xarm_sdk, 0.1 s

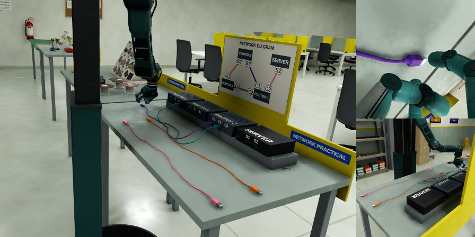R 225 506 890, -15 65 -74, -16 73 67, 40, tips 0 29 106, 24 14 152, -24 14 152. Base. Camera -152 -1222 1369, 31 90 -30, 95 -31 7
arm.set_servo_cartesian([225.0, 505.7, 890.1, 138.1, -0.2, -167.2])
arm.set_gripper_position(227)
arm.move_thumb(0.0, 29.5, 106.4)
arm.move_index(23.7, 13.7, 152.3)
arm.move_middle(-23.7, 13.7, 152.5)
base.move(0.0, 0.0, 0.0)

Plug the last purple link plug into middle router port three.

arm.set_servo_cartesian([224.1, 511.5, 874.9, 138.2, -0.1, -167.2])
arm.set_gripper_position(228)
arm.move_thumb(0.0, 29.7, 106.0)
arm.move_index(23.5, 13.4, 153.1)
arm.move_middle(-24.0, 13.3, 152.4)
